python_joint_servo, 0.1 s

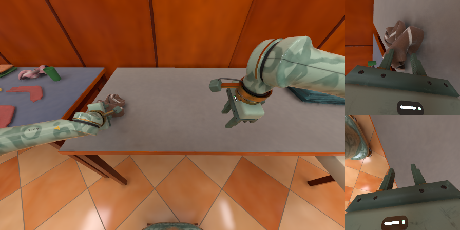R joints 109 50 -81 128 126 -116 26, 469 -187 924, 21 1 -98, 98 0 21, 45. L joints 85 62 -93 119 35 -83 27, 609 320 809, 81 21 -55, -53 -14 -83, 45. Torso joints 189. Base. Head 0 48. Camera 215 0 1219, 67 0 -74, 0 -100 0
right.servo_j([1.910, 0.870, -1.420, 2.226, 2.194, -2.026, 0.453])
right.gripper.move(0.045)
left.servo_j([1.479, 1.077, -1.625, 2.079, 0.615, -1.444, 0.477])
left.gripper.move(0.045)
torso.move(0.189)
base.move(0.000, 0.000, 0.000)
head.move(-0.001, 0.835)

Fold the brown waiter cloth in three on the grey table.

left.servo_j([1.477, 1.074, -1.625, 2.071, 0.610, -1.436, 0.475])
